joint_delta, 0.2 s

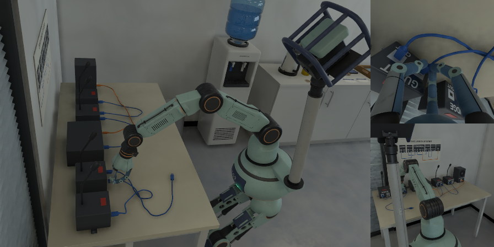R joints 1 46 70 -1 40 -102, 657 -15 797, 24 -2 -97, -20 98 -7, 7, tips 0 -19 146, 1 4 144, -10 6 144. Torso joints 190. Base. Camera 833 1036 1821, -34 -77 -54, -94 31 14

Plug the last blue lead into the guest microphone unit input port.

R499470578488385512493t500514494i487489489m513492492 B500500500
